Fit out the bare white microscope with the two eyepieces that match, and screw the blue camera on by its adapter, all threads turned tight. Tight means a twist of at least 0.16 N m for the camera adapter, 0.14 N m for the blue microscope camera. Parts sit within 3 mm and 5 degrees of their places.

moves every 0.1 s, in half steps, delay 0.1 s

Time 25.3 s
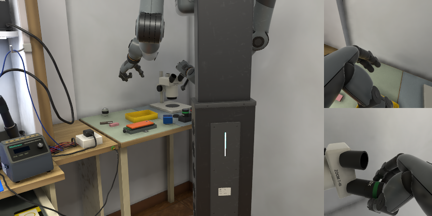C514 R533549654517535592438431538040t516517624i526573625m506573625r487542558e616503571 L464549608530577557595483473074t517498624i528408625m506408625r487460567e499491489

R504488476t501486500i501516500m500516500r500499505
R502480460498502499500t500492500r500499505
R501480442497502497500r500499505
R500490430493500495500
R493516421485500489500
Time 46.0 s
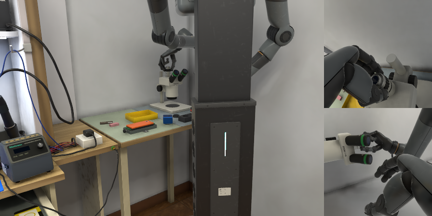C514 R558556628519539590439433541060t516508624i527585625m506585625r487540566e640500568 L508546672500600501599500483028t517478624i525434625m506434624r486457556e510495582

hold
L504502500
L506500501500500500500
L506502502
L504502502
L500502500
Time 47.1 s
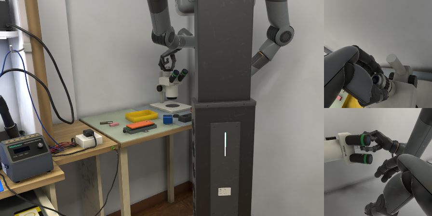C514 R558556629519539590439433542060t516508624i527585625m506585625r487540566e640500568 L508546672500600502599500483028t517478624i525434625m506434624r486457556e510495582

L508504497
L509504500
L506506501500500500500t500486497i499510497m500507498
L506506502
L504506502
L503506499
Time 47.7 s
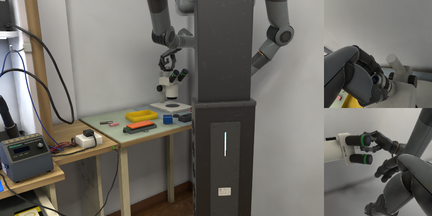C514 R558556628519539590439433541060t516508624i527585625m506585625r487540566e640500568 L508546672500600502599500483028t517478624i525434625m506433625r486457556e510495582

hold
hold
hold
L504504500
L506502501502500501500
hold
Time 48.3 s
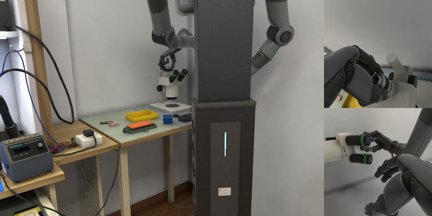C514 R558556628519539590439433541060t516508624i527585625m506585625r487540566e640500568 L508546672500600502599501483028t517478624i525434625m506433625r486457556e510495582

L502502501
L500502500
L499504497
L500504496
L502504494
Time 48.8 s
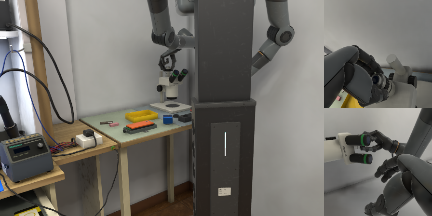C514 R558556629519539590439433542060t516508624i527585625m506585625r487540566e640500568 L508546672500600503599501483028t517478624i525434625m506434625r486457556e510496581

L504504495
L507504494
L508506497
L509506500
L506506501
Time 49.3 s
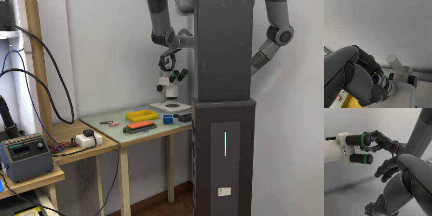C514 R558556629519539590439433542060t516508624i527585625m506585625r487540566e640500568 L508547672500600503599501483028t517478623i525434625m506434625r486457556e510496581

L504506502
hold
L503506499
L503506497
hold
hold
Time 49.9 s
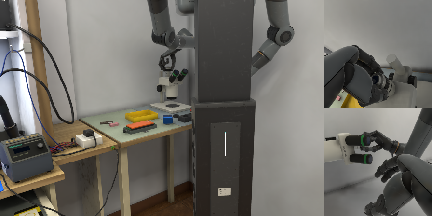C514 R558556628519539590439433541060t516508624i527585625m506585625r487540566e640500568 L508547672500600503599501483028t517478623i525434625m506434625r486457556e510496581

L504506500500518500500e458514482
L504506500500538500500e434520471
L504506500500560500500
L506506501499578502500
L506506501499594502500e396518444
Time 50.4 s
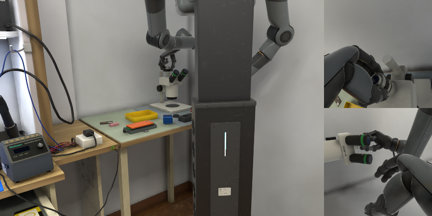C514 R558556628519539590439433541060t516508624i527585625m506585625r487540566e640499568 L508547672501600503588500452028t517478623i525434625m506434625r486457556e499499575

L508506501499604502500
L509506500499608502500
L509508500499610502500e384474467
L510508498499610502500e382454486
L510508498500610500500
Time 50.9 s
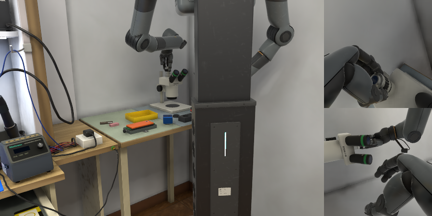C514 R558555628519539590439433541060t516508624i527585625m506585625r487540566e640500568 L509546672502600501512500401028t516478623i525434625m506433625r486457556e473496568

L510510498498606499500
L509510495498602499500
L506512496497598501500e452426547
L506514496497594501500
L504512495497598501500t503485497
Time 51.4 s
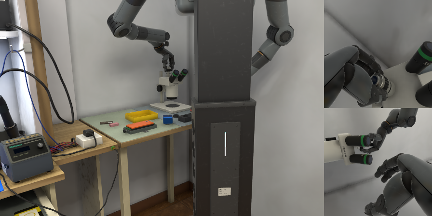C514 R558556628519539590439433541060t516508624i527585625m506585625r487540566e640500568 L509546673501600499433500426028t515478623i525435624m506434624r486457556e461481578

L504512495497604501500
L506512496498596499500
L506510496496578498500
L504510495498550499500
L505510498498522499500
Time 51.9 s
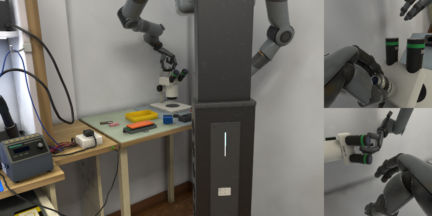C514 R558556628519539590439433541060t516508624i527585625m506585625r487540566e640500568 L510546672501600498400501504028t517480623i525435624m506435624r486457556e474471597

hold
hold
hold
L503512497497498501500t501492499i500504499m500502499
L503512497499492502500t499500500i500501500m500501500
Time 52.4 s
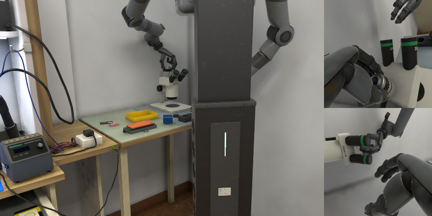C514 R558555628519539590439433541060t516508624i527585625m506585625r487540566e640500568 L510546672501600498400501509028t517480623i525436624m506435624r486457556e475471598

L503510497499480502500t500501500i500499500m500499500
L503508499499462502500t500501500i500498500m500498500
L500506500499438502500t501501500i500497500m500497500
L498504499501420503500t501502500i500497500m500497500
L499502497501412503500t501503500i501493500m500493500r500501504
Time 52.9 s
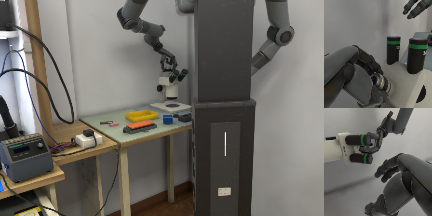C514 R558556629519539590439433542060t516508624i527585625m506585625r487540566e640500568 L510547672500600497402499481033t516483624i525433624m506433624r486457556e468474591

L501500498499408502500t500501500i501493500m500493500r500501505e459534423
L504498502500404500500t500498500m500494500r500501505
L506500502500402500500t500497500m500498500r500501505
L503500503499400502500r500501505
L503502503497398501500
